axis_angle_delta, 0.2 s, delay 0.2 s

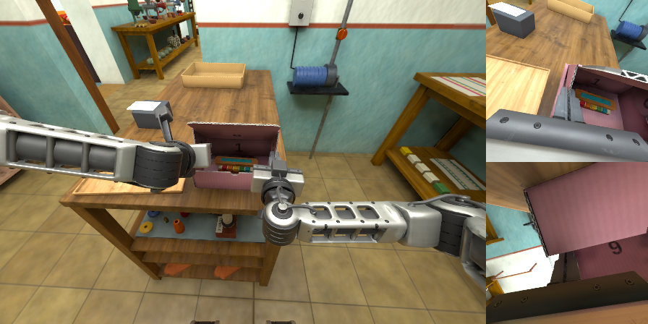R 491 -85 100, 99 -9 -13, 10 99 5, 2. L 495 122 117, 83 -2 -56, 0 -100 5, 2. Base. Head 0 43. Camera 123 0 425, 73 0 -68, 0 -100 0

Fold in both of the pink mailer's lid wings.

right position: 0.0 0.0 0.0; rotation: -0.39 -0.72 -0.58 0.1; gripper: 0.0
left position: 0.0 0.0 0.1; gripper: 1.8
base: 0.0 0.0 0.0
head: -0.1 -0.1
